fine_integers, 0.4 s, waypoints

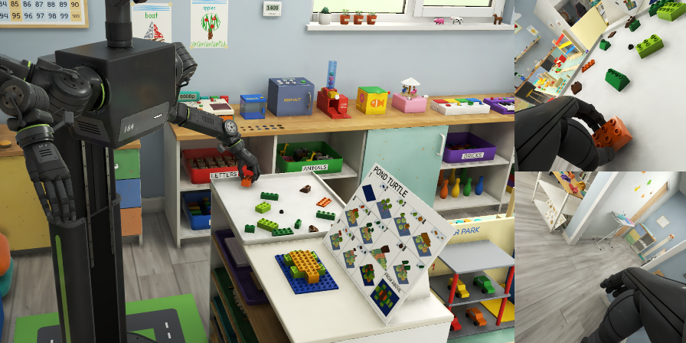R 276 -441 422, 0 0 -100, 92 -39 0, 81, tips 13 -10 103, 18 89 104, 3 90 105, -11 90 102, -24 88 86. L 99 621 33, -1 0 -100, -98 -22 1, 25, tips 12 -22 104, 21 -60 105, 6 -61 105, -8 -33 51, -18 -33 46. Base. Camera 1013 -1094 910, -42 82 -40, 88 47 5
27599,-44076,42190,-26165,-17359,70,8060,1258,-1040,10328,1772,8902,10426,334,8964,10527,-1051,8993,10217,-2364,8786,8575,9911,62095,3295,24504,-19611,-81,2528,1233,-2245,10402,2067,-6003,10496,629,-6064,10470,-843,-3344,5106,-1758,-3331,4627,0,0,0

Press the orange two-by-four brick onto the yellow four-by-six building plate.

27563,-44104,42186,-26148,-17350,81,8060,1252,-1034,10329,1776,8897,10428,330,8961,10529,-1056,8989,10218,-2368,8783,8577,9856,62118,5980,24507,-19614,-56,1126,1463,-4130,9808,1909,-4949,10313,529,-5069,10181,-841,-3437,4845,-1793,-3433,4365,2,0,0
